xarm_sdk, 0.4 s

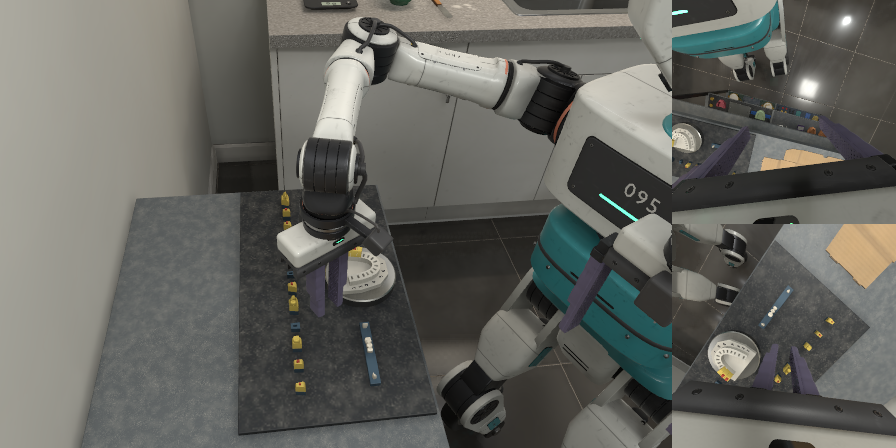R 496 -189 949, -1 0 -100, 99 11 -1, 22. L 322 136 1094, 0 0 -100, 0 100 0, 128. Camera 746 226 1584, -38 -61 -70, -86 51 3
right.set_servo_cartesian([496.5, -188.9, 949.3, -179.4, 0.1, 96.6])
right.set_gripper_position(148)
left.set_servo_cartesian([322.0, 136.4, 1093.7, 179.9, 0.1, 180.0])
left.set_gripper_position(850)

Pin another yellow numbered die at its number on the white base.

right.set_servo_cartesian([563.4, -145.5, 929.9, -179.8, -0.2, 71.5])
left.set_servo_cartesian([322.0, 136.6, 1093.7, 180.0, 0.0, 180.0])
